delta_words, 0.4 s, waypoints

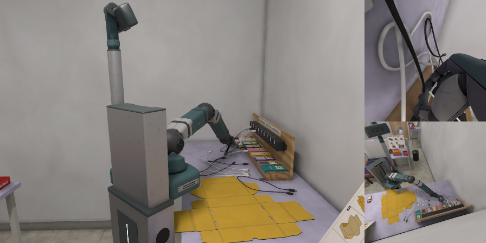R 384 540 1669, 82 50 27, -32 0 95, 0, tips 18 36 106, 19 55 108, 7 43 74. Base. Camera 580, -1 20 98, 100 3 0

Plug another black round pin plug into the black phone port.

R right 3t500505499i502493498m500501500 B500500500
